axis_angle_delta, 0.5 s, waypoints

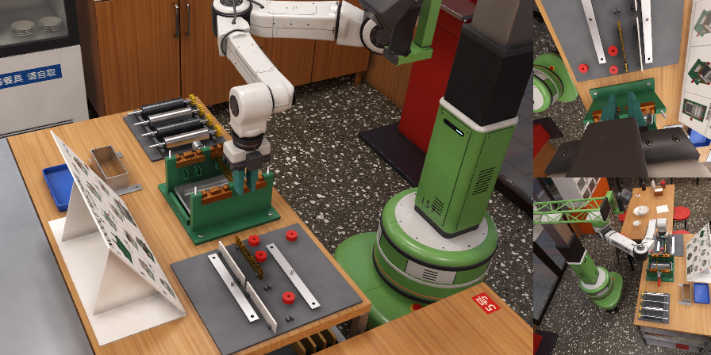R 759 128 1001, 0 0 -100, 100 1 0, 20. Base. Camera 1322 1177 1953, -40 -68 -61, -88 46 6

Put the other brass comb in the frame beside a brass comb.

position: 1.8 7.8 -6.9; rotation: 0.74 -0.67 -0.08 0.4
base: 0.0 0.0 0.0
